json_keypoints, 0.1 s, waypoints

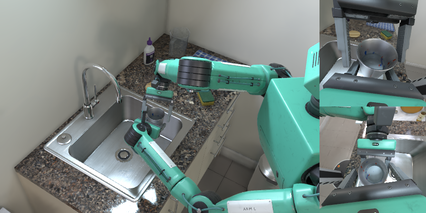R 511 -313 174, 21 59 -78, 95 -32 0, 100. L 507 -323 125, -49 -72 -49, -83 56 0, 66. Camera 672 631 1207, -13 -69 -71, -99 13 5
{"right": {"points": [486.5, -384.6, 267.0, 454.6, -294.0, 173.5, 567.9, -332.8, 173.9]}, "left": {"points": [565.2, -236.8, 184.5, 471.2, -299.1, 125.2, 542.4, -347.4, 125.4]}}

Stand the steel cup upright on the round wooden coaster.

{"right": {"points": [485.9, -385.7, 267.0, 479.7, -302.9, 174.1, 542.8, -324.9, 174.3]}, "left": {"points": [564.4, -235.9, 184.4, 475.3, -302.1, 125.1, 538.5, -344.0, 125.3]}}
